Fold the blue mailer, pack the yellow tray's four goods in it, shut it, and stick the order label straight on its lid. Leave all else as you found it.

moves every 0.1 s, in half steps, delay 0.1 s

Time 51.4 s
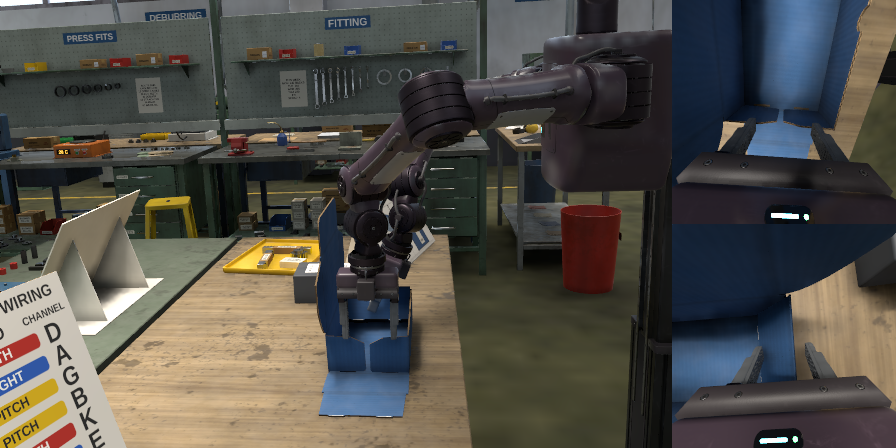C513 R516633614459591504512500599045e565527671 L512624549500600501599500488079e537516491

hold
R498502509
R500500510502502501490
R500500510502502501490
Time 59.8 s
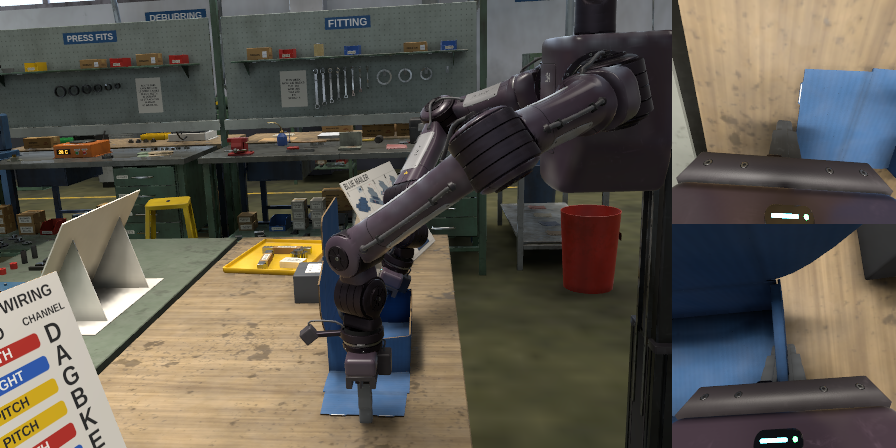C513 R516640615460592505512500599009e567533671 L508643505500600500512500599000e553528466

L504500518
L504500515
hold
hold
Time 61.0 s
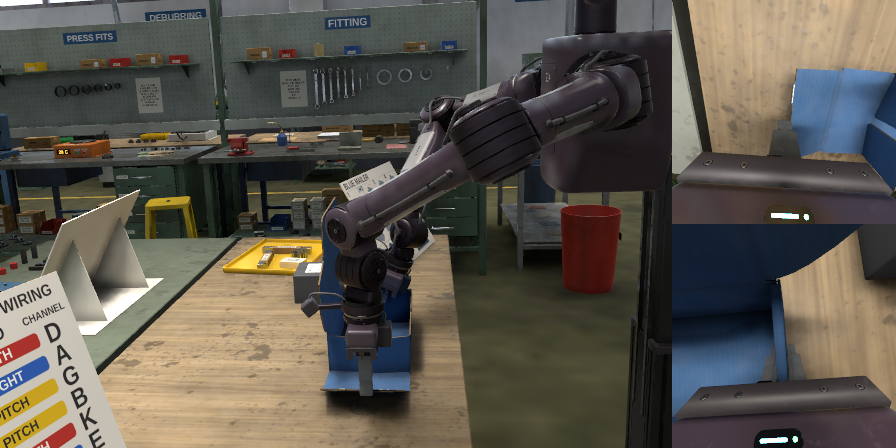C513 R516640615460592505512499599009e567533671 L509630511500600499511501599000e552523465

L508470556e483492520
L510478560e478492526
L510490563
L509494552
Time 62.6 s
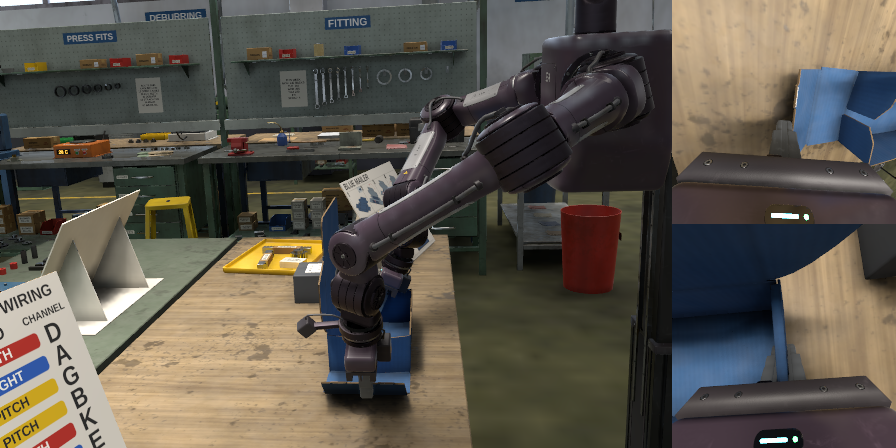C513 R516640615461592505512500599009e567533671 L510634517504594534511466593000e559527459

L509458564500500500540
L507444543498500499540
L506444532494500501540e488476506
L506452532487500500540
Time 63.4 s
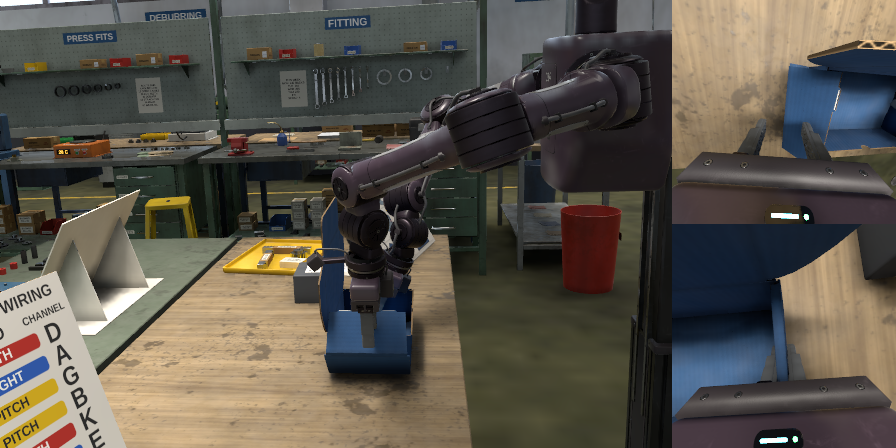C513 R516640615461592505512500599009e567533671 L512617538501599512512488599064e547521471

L509504562478500503500
L507516548488500503500
L503526532496500509500e483510540
L498532523500500520500
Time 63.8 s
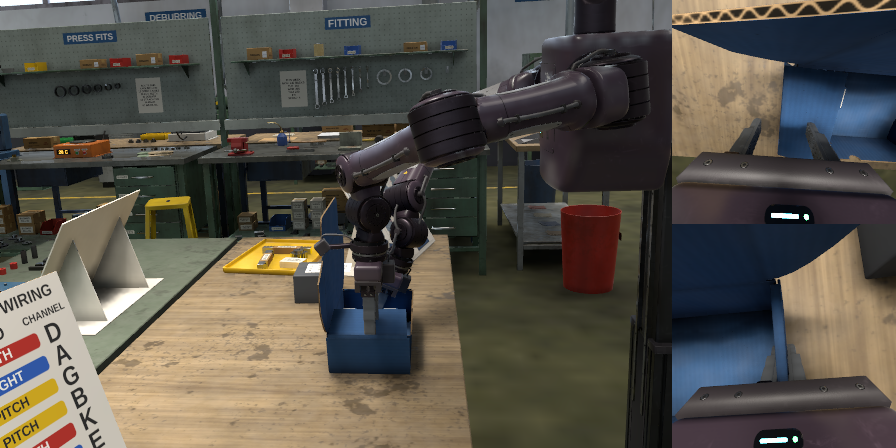C513 R516640615461592505512500599009e567533671 L513620549497600501512500599064e540522485

L492536517503500530500
L489540512503500532500
L484540505503500535500
L484538498503500535460
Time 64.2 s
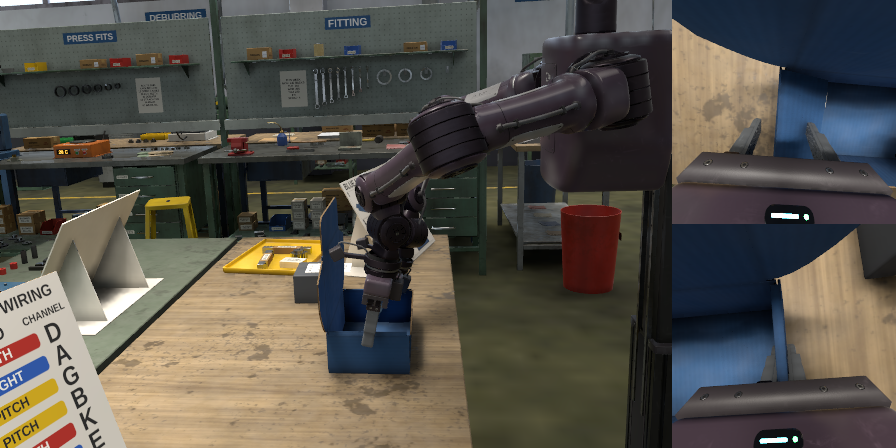C513 R516640616461592505512500599009e567533671 L511628552473596503512500599064e541527484

L484534491504500528500
L486530485502500521500e507512490
L492518487500500513500
hold
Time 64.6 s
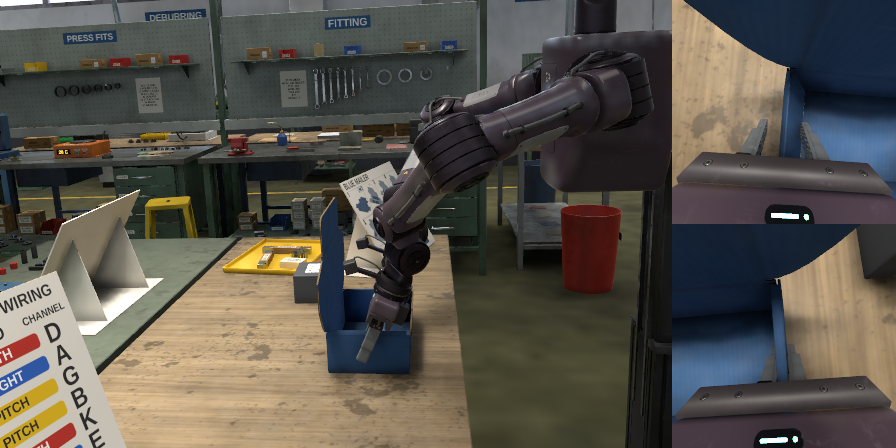C513 R516640615460592505512500599009e567533671 L508634551458591506513499599033e543530482

L496502489497500500476
L497500488
hold
hold
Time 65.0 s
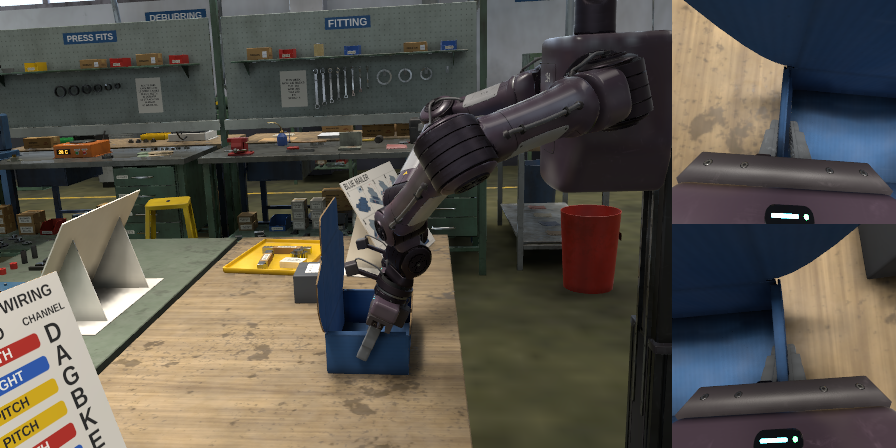C513 R516640615460592505512500599009e567534671 L508634551458591506513499599014e543530481

L499502492
L499514492499500502494
L499524492
L500530493
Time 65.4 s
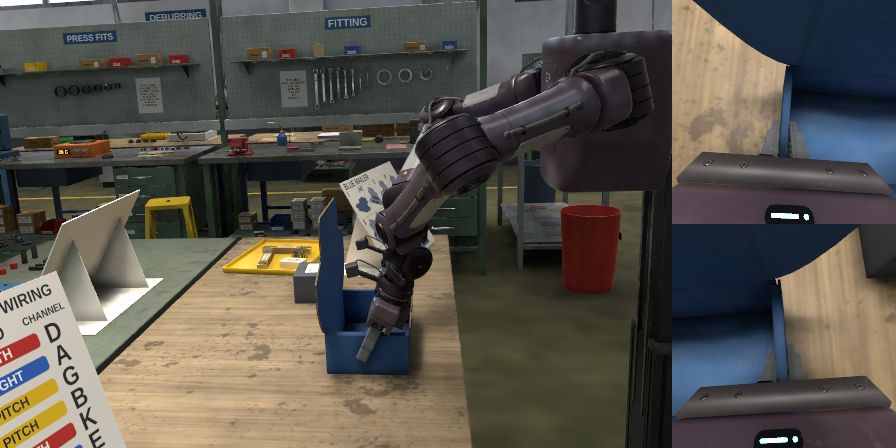C513 R516640615461592505513500599009e567534671 L508635550457590506513499599010e543531481

L502532494
L502532494498500496500
L502532494
L503530492
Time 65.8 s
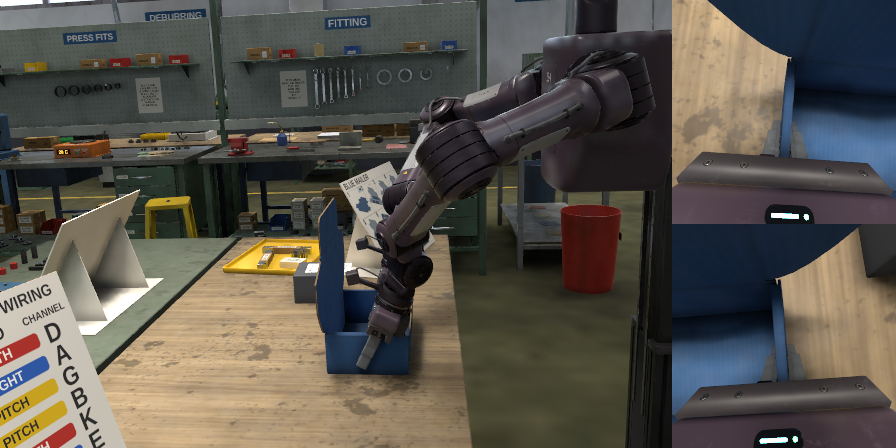C513 R516640615461592505513500599009e567534671 L508639550457590505513500599009e543533482

L504532491
L504536491
L506538489
Le498510509
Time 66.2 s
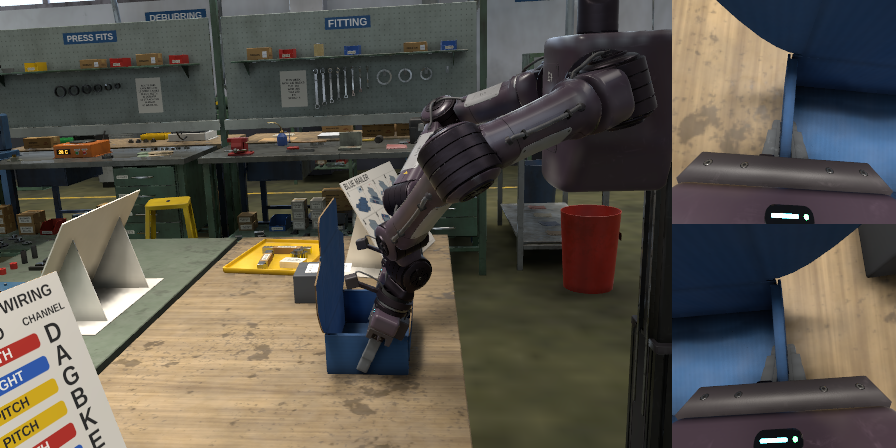C513 R516640615461592505513500599009e567534670 L508640550458591506512499599010e544534483

L503534490
hold
hold
R500506507 L503532490499500504496
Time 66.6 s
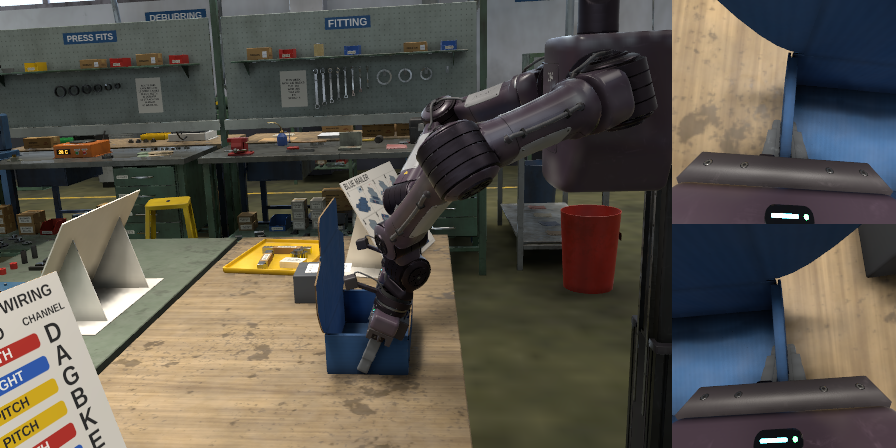C513 R516640615461592505513500599009e566534670 L508640550459591506513499599009e543533483

R501504506 L502526491
R498500503 L500512493
R496496502 L498498496
R496490502 L498488496
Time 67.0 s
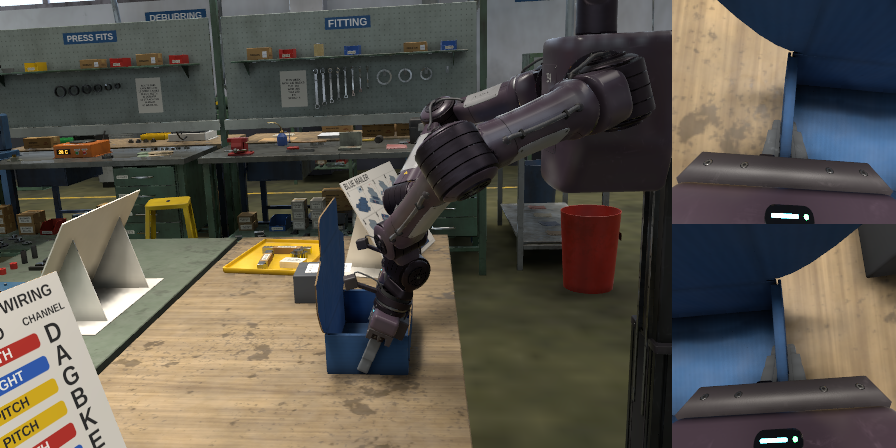C513 R515640615460592505512500599009e567534671 L508640550459591505512500599009e543533483

R500486507 L499484504
R504488541 L502488537e485502536
R502494577 L502494574e475514569
R500498596 L498496592e477522583
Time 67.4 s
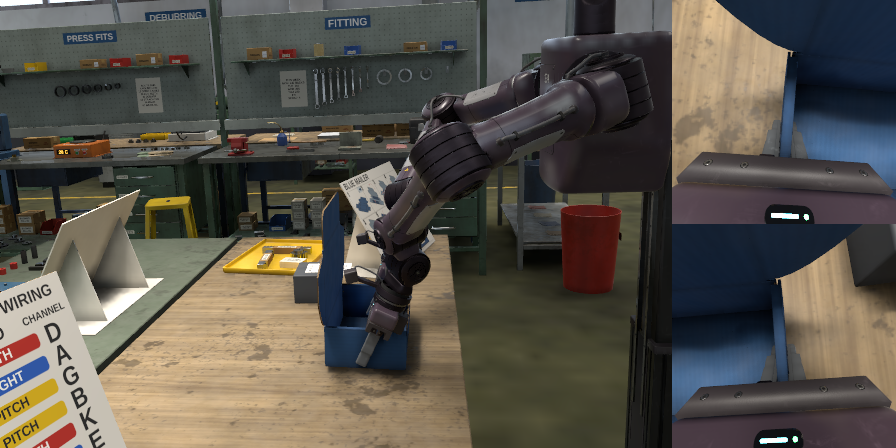C513 R515638623458590505512500599009e571531677 L508638558458590506512500599009e541534489

R499500594 L498498589e484522581
R499500574 L498500569
R500500550 L501502546500500500500
R502506524 L501508518
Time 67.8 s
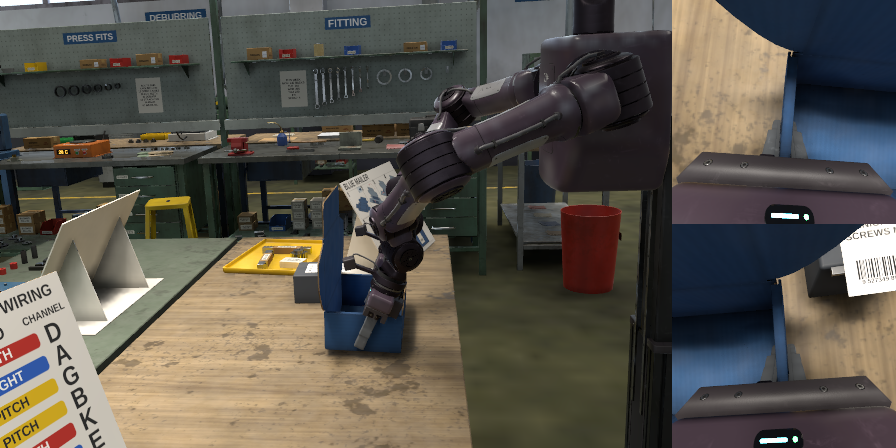C513 R514639640458591505512500599009e579527685 L507638575458591505512500599009e539538503

R502512504 L500512500
L500510493
hold
R503504500
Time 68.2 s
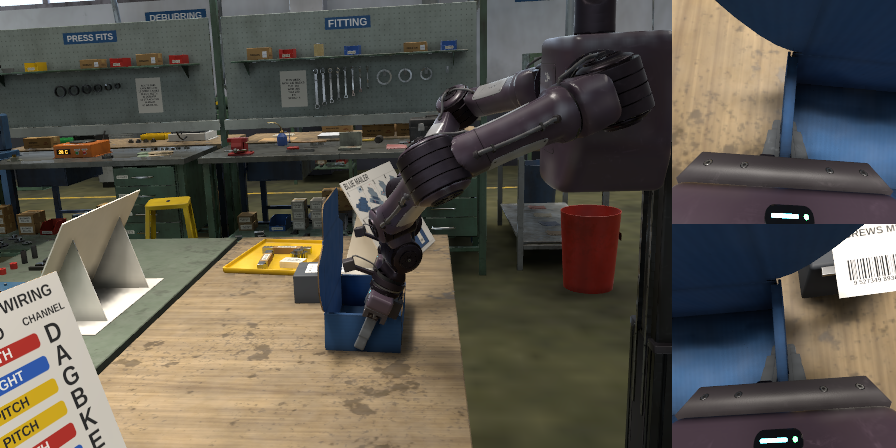C513 R514640640459591505512500599009e579528685 L507640575459591505512500599009e539539505

hold
R501498498500500500500 L501498498500500500500
hold
hold
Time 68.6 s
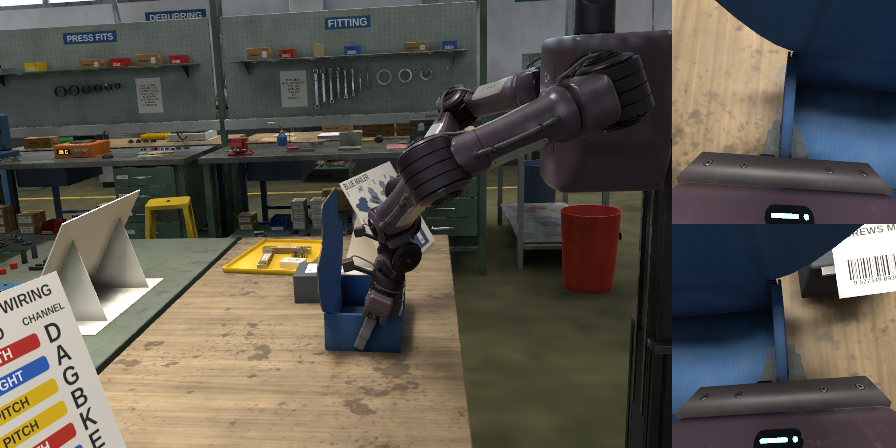C513 R514640640459591505512500599009e579528685 L507640576459591505512500599009e539539505

hold
R502498497500500500531 L502498497500500500531
hold
hold
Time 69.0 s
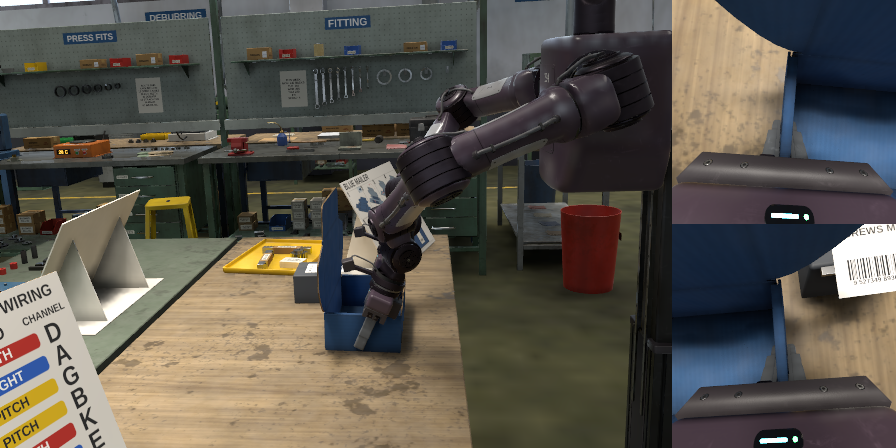C513 R514640640459591505512500599009e579528685 L507640575459591505512500599009e539539504

hold
hold
hold
hold
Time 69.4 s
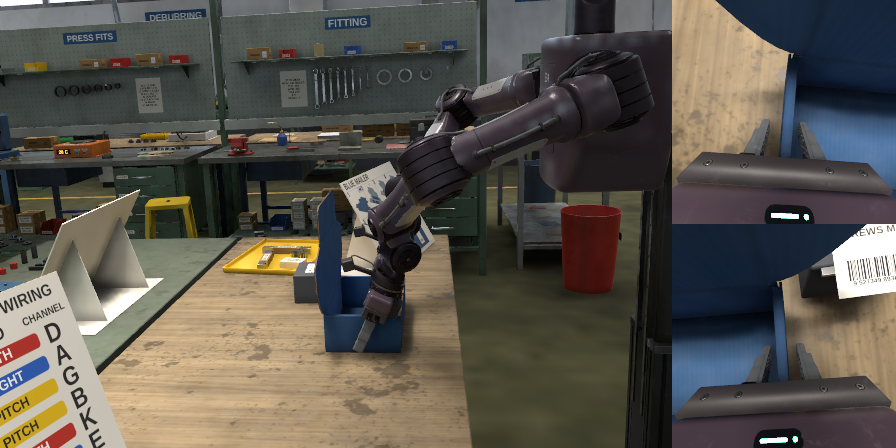C513 R514640640459591505512500599040e579528685 L507640575459591505512500599040e539539504

hold
hold
R506490499500500503500 L507490498500500503500
R510476500 L514476495
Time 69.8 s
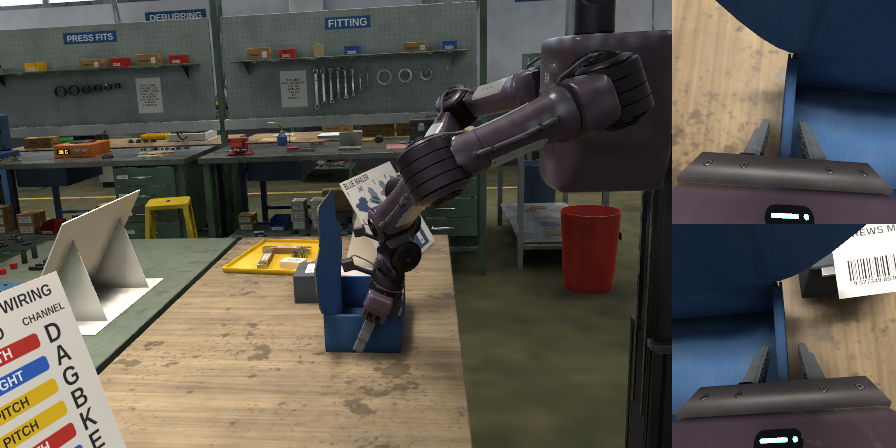C513 R514639640459591505512500599040e580527685 L507639575458591505512500599040e539539504

R518448499 L525442494
R525420496 L532408491e500482477
R533410493500500487500e514456515 L534396481498500496500e499478472
R540412493497500470512e496454502 L535402464497500490500e497460468
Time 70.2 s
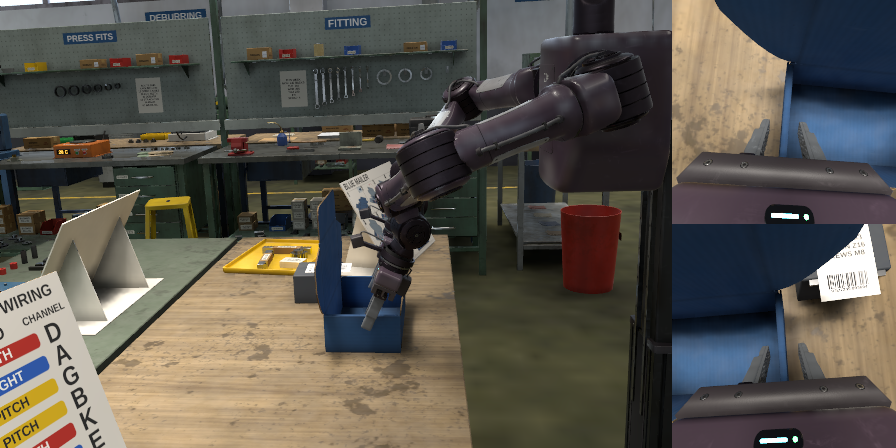C513 R520624640461592504512501599040e585520690 L514622573459591505513500599040e538535498

R555428494498502463500e494462498 L532430434498500483500e505456444
R574450495496502462500e497474500 L528466403497500478460e523470417
R572472494497502460500 L527488388496500475500e536480407
R559488495497502460500 L528494383496500475500e546482407
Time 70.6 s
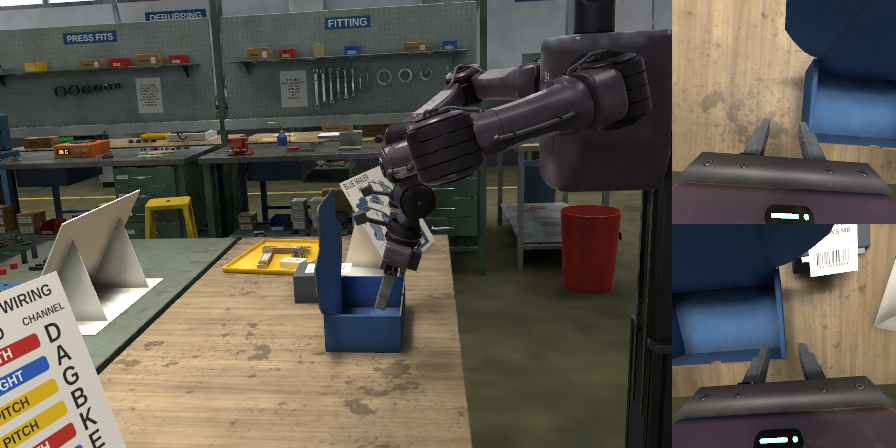C513 R533612639488599501513500599052e585514690 L520612555473596503513500599036e543527481

R534498495498502473500 L527498385496500475500e551482413
R511500498 L526500389498500473500e551478426
L522500411498500473500e535468451
L516498442496500475500e510470483
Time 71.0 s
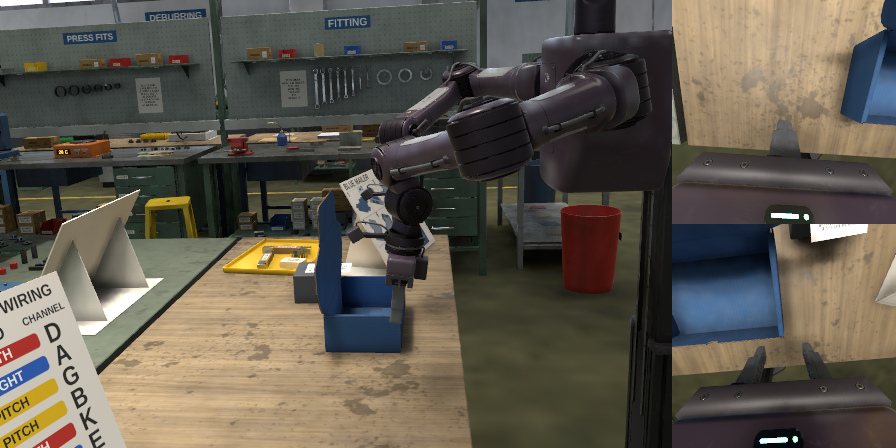C513 R537612638500600500514500599052e583513689 L525612531493600502513499599000e553522464

L509498472496500485500e498482499
hold
L501498498
L501498498500500500500
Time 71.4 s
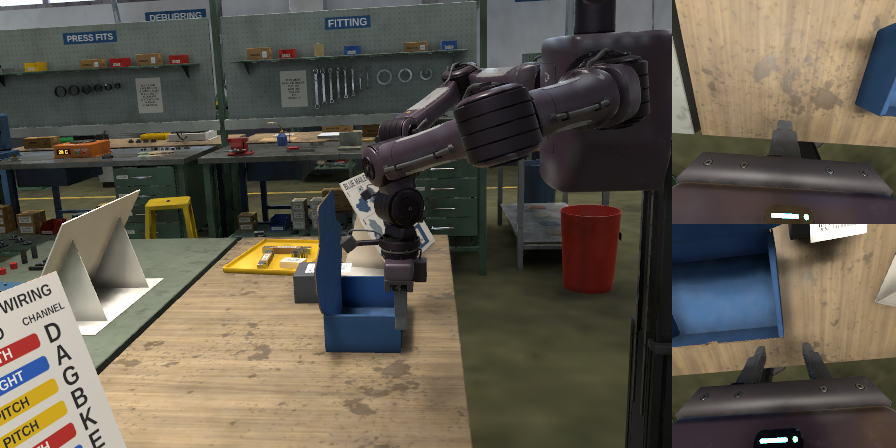C513 R537612639500600500514500599052e583513689 L525612528499600500513500599000e554519463

hold
hold
B499497503
B497491510
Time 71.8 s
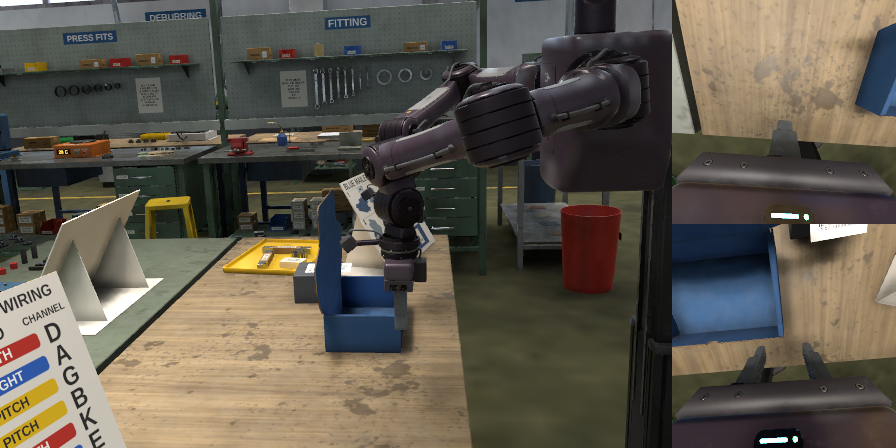C513 R537612638500600500513500599052e583513689 L526612527500600501513500599000e554519464

B495483519
B493475527
B490467534
B489461541
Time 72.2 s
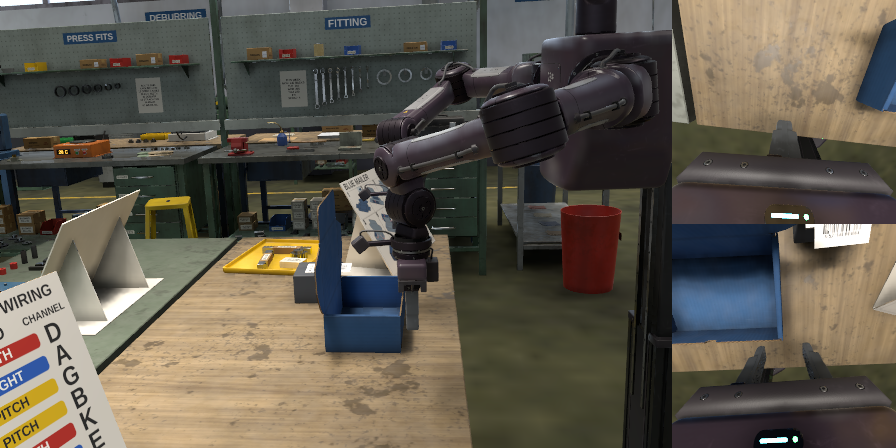C513 R536612640500600500505500600052e578513695 L533612529500600501505499600000e567519468

B488455548
B487450553
B485446558
B485442562
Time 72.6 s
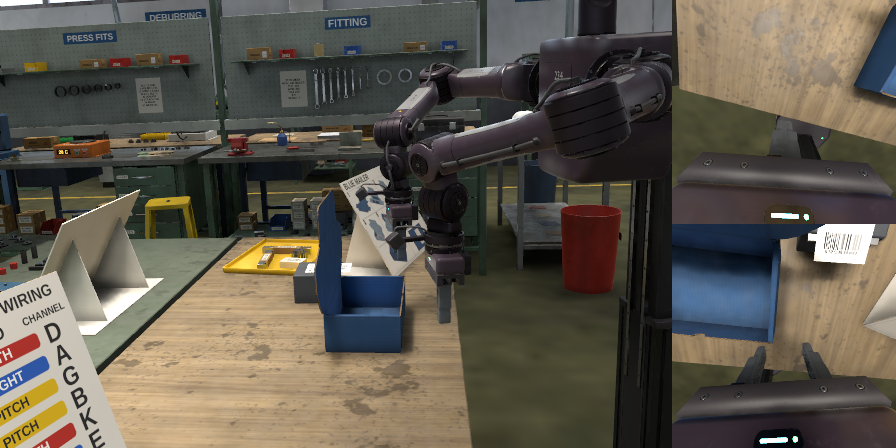C513 R534612645500600500489500599052e565513705 L549612534499600500489500599000e592519479

B485440564
B484439565
B484438566
B484438566
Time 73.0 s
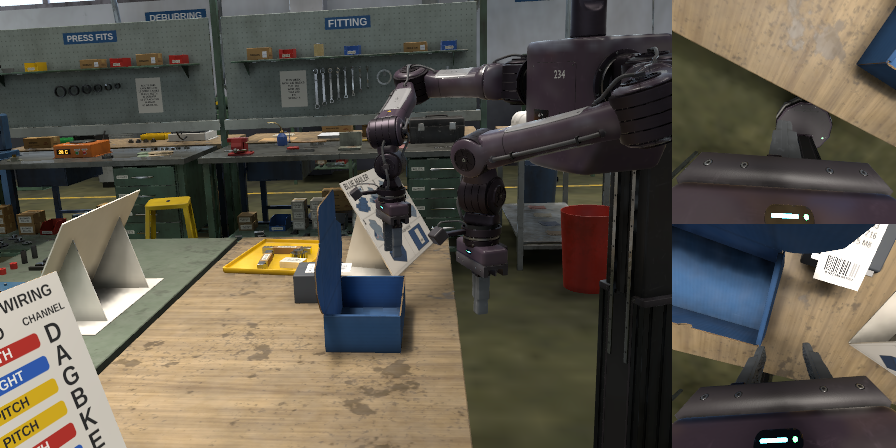C513 R530612650500600500469500595052e548513715 L567612545499600500469500595000e620519500

R502500501 B485440564
B485443561
B486447557
B487451552
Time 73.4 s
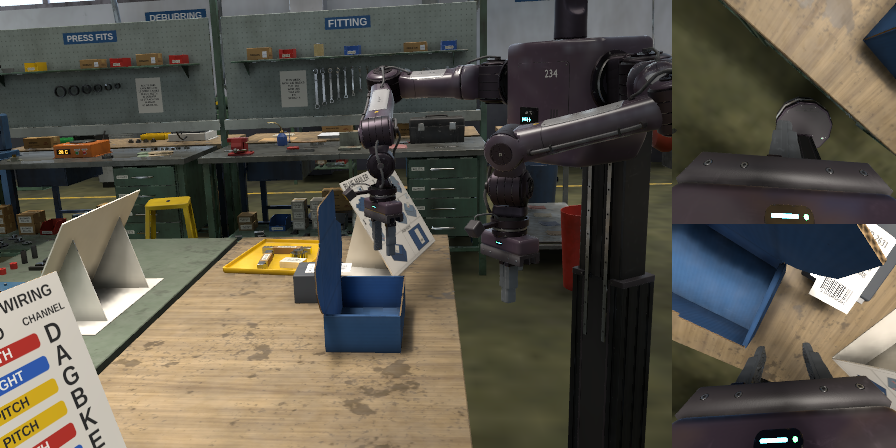C513 R525612654500600500451500587052e531513721 L581612558499600500451500587000e642519523

B488456546
B490462540
L503500500 B491469533
B493477526
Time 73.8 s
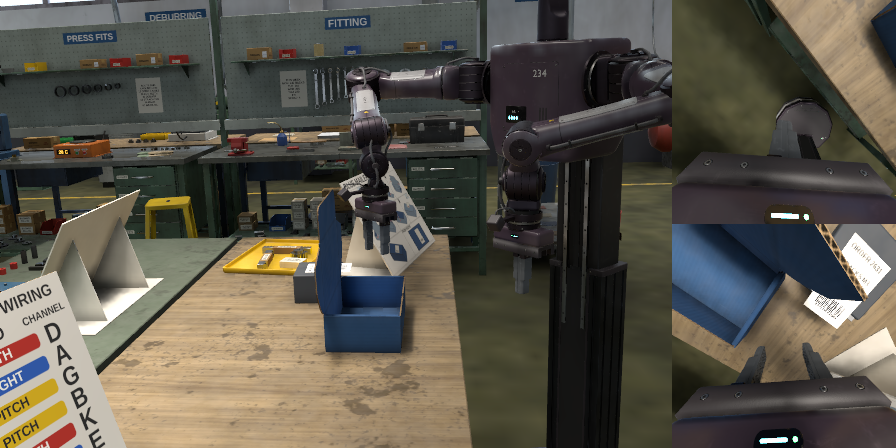C513 R521612657500600500441500581052e518513723 L589612569499600500440500580000e654519542

B495484517
B498492509
hold
hold
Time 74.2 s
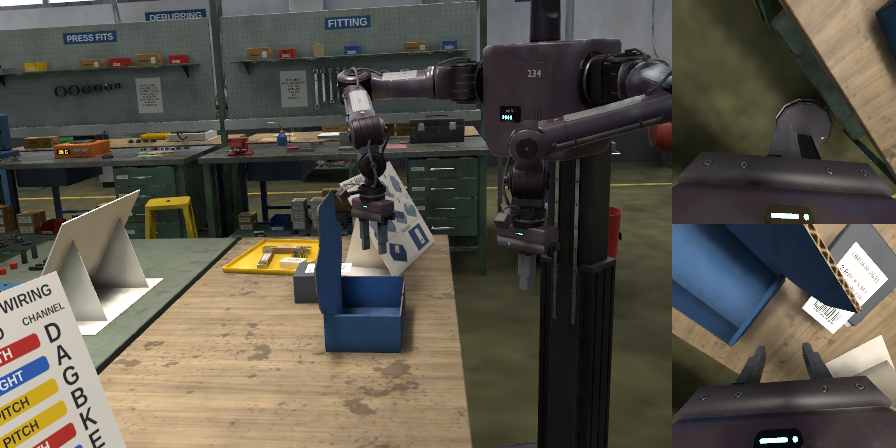C513 R520612656500600500438500578052e515513723 L591612571499600500438500578000e657519547

hold
hold
hold
hold
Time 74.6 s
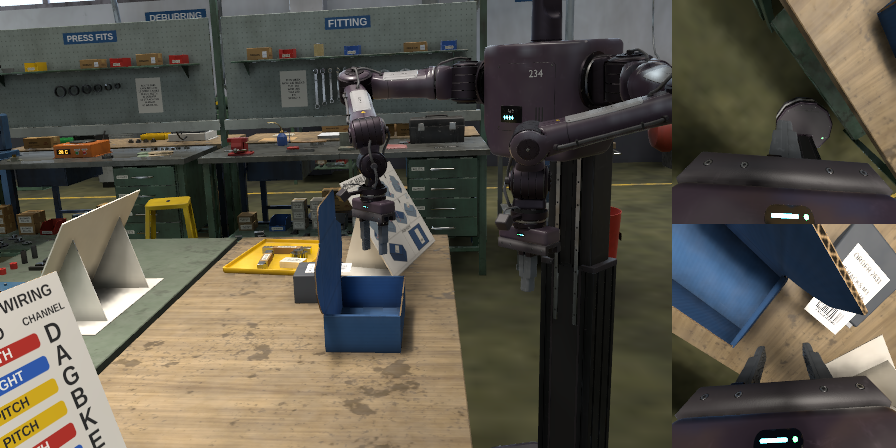C513 R520612656500600500438500578052e515513724 L592612570499600500438500578000e657519546

hold
hold
hold
hold
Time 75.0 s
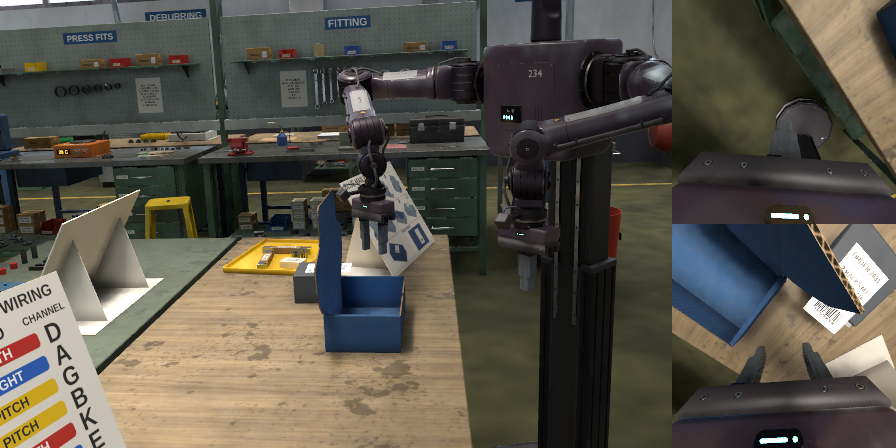C513 R520612656500600500438500578052e515513724 L591612571499600500438500578000e657519546

R473476530503480492500
R441456558506462485500
R423452569502456484500
R417460570496454485500e512472537
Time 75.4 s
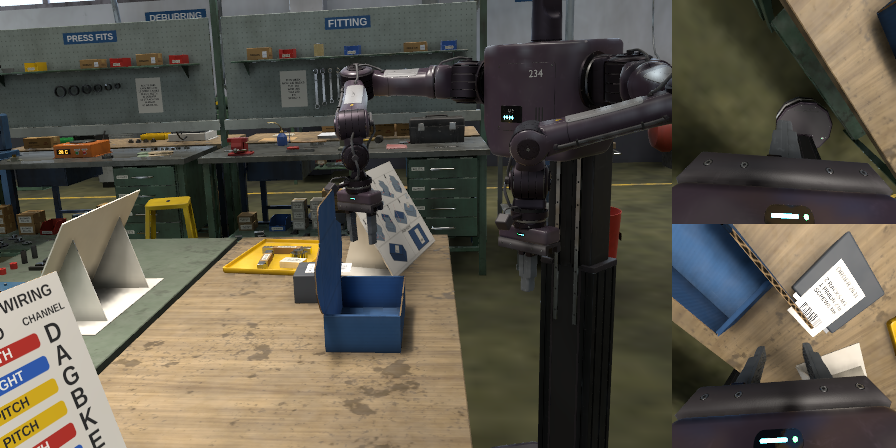C513 R509605666508600503422504562052e517510732 L592612571499600500438500578000e657519546

R411468568491456488500e512472534
R408478566485460494500e513484530
R411492571485464496500
R415502579486468499500
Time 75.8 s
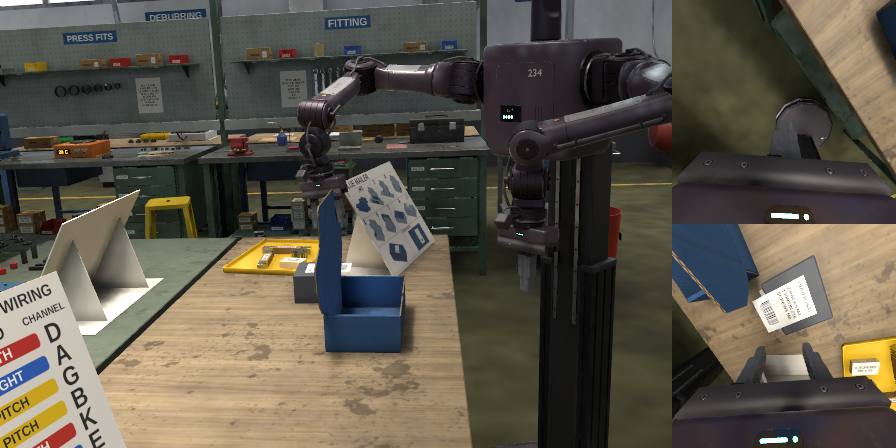C513 R489600682515599497407515534052e521507740 L591612571499600500438500578000e657520546

R430512590490470500500
R444520598495472504500
R458526606496472505500
R468530609495472506500
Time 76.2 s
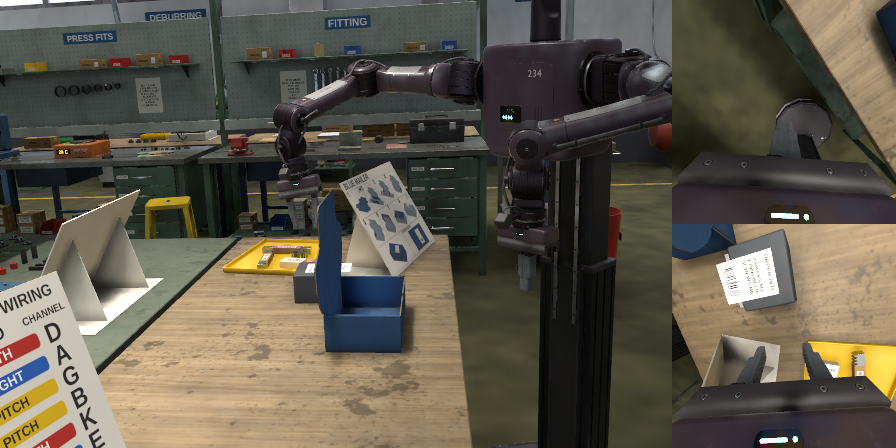C513 R475605703515599494402516512052e523509745 L591612571499600500438500578000e657519546

R475534609494472508500
R480534610494470508500
R482536610494468508500
R485538609493468510500e513524520
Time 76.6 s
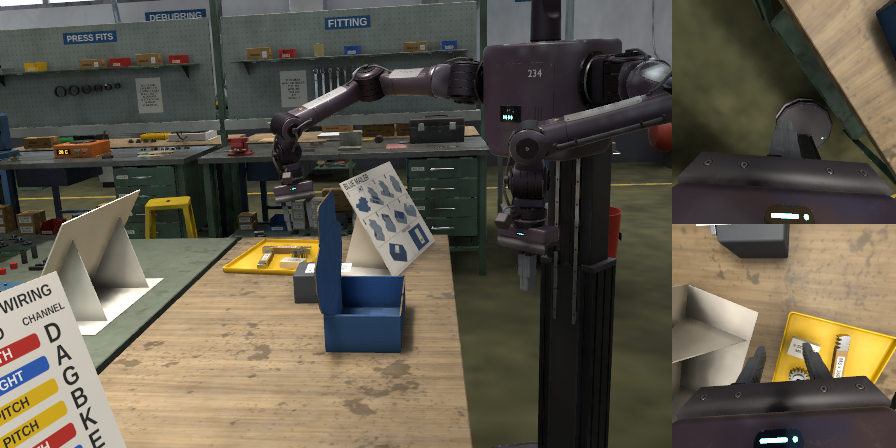C513 R470613728512599492401511489052e527512752 L591612571499600500438500578000e657519546

R488536609493470510500e511524516
R489536607493470510500e506520505
R492526584494474511500e502518504
R498516556497482508500
